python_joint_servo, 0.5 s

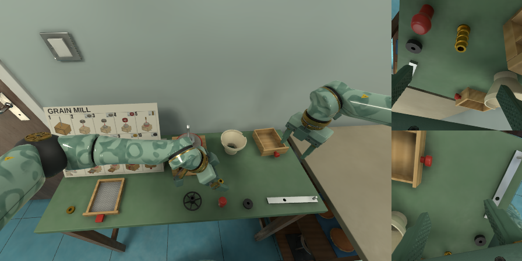R joints 90 66 -100 100 -121 91 68, 440 -379 982, -1 1 -100, -87 -49 1, 70. L joints 73 15 -100 100 -137 52 4, 391 -103 928, 13 -57 -81, 97 23 -1, 110. Torso joints 401. Base. Camera 125 -6 1438, 68 -5 -73, -7 -100 0
right.servo_j([1.562, 1.159, -1.752, 1.753, -2.106, 1.583, 1.195])
right.gripper.move(0.070)
left.servo_j([1.267, 0.266, -1.741, 1.746, -2.395, 0.905, 0.066])
left.gripper.move(0.110)
torso.move(0.401)
base.move(0.000, 0.000, 0.000)

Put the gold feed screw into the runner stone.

right.servo_j([1.562, 1.159, -1.752, 1.753, -2.105, 1.582, 1.194])
left.servo_j([1.224, 0.189, -1.743, 1.631, -2.406, 0.876, 0.061])
